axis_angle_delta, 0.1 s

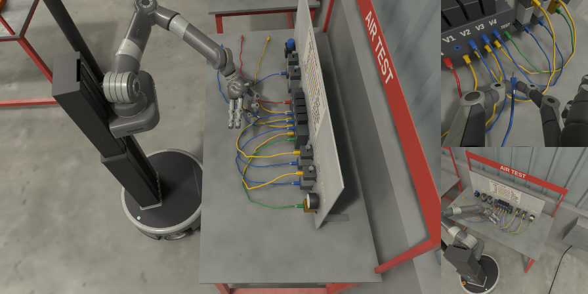R 572 -77 147, 34 -56 -75, -79 -61 10, 7, tips 0 -18 175, 30 127 155, 0 12 177, -30 122 159. Base. Camera 342 -923 1368, 3 50 -87, 97 -21 -8

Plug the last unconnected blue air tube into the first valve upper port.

position: 3.5 0.7 0.1; rotation: 0.05 -0.07 1.00 9.0; gripper: 0.0; thumb: 0.0 2.9 -1.6; middle: 0.0 -4.2 -2.7; ring: 0.0 0.5 -0.5
base: 0.0 0.0 0.0
